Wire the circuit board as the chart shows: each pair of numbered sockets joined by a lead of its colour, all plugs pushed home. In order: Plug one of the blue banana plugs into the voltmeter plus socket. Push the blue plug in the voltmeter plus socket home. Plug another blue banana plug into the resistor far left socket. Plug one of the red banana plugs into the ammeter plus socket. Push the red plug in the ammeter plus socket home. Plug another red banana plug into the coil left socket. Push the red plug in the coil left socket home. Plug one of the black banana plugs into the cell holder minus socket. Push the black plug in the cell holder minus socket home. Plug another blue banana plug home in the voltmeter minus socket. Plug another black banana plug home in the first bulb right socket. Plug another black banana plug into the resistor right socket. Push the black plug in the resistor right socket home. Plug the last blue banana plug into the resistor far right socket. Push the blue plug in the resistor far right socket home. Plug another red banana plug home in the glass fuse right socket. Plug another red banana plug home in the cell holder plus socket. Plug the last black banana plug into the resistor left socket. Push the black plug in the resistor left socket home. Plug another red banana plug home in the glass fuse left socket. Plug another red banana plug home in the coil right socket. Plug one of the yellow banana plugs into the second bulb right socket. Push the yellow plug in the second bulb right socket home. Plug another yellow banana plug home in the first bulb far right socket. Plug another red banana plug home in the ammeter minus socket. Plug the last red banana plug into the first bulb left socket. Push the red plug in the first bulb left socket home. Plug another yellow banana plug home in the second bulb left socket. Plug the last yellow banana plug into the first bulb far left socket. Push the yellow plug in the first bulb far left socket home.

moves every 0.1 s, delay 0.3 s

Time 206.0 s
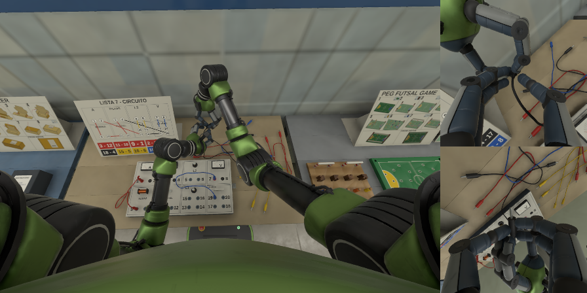C562 R487659358515590459584467457006t500487630i512510629m488510629e529635301 L484658355527539588569556454012t500515646i512485646m488486647e443657234 E500562

Rt500504498i500497499m500496498 Lt500485493i500513495
Rt500502499i500499499m500499500 Lt500480489i500520491m500512494
Rt500499500i500501500m500501501 Lt500478487i500523489m500512494
Rt500498500i500502500m500503501
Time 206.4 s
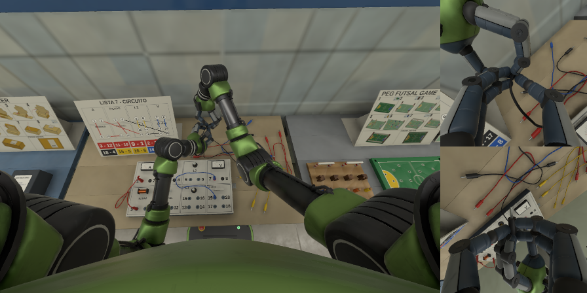C562 R487659358515590459584467456006t500487630i512510629m488510629e529635301 L484658355527539588569556454001t500509643i512487646m488495643e443657235 E500562

Rt500497500i500504500m500504501 Lt500480489i500524489
Rt500496499i500505500m500505500 L500501499t500485493i500520491m500505498
Rt500495499i500506501m500506501 Lt500491497i500516494m500501500
Rt500496499m500505501 Lt500496498i500513495m500498501
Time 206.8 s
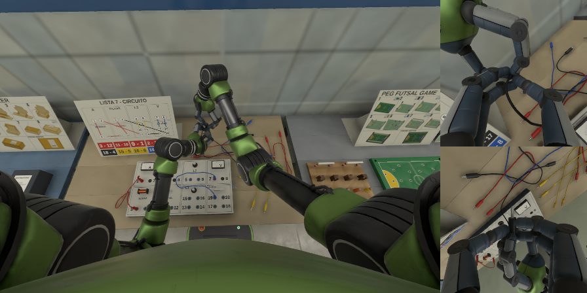C562 R487659358515590459584467457009t500485631i512511629m488511629e529635301 L484658355527539588569556454000t500506642i512487646m488501641e443657235 E500562

Rt500498499 Lt500495498
Lt500493497i500514495
R500500499t500501499
R500498501t500501500i500501500m500501500 L499500498
